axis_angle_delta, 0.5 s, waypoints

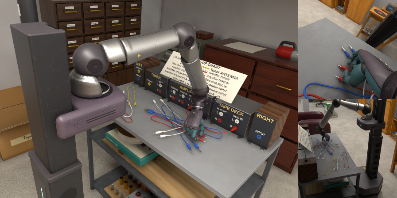R 524 -177 12, 17 -25 -95, -98 -16 -13, 10, tips 18 29 106, 17 65 108, 6 43 74, -10 41 66, -22 39 59. Base. Camera -328 -666 697, 63 63 -46, 73 -68 6

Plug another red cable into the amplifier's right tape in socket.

position: 0.1 -0.3 -1.7; rotation: 0.98 -0.09 -0.15 0.9; gripper: 1.0; thumb: 0.0 0.0 0.0; index: 0.0 0.0 0.0; middle: 0.0 0.0 0.0; ring: 0.0 0.0 0.0; little: 0.0 0.0 0.0
base: 0.0 0.0 0.0
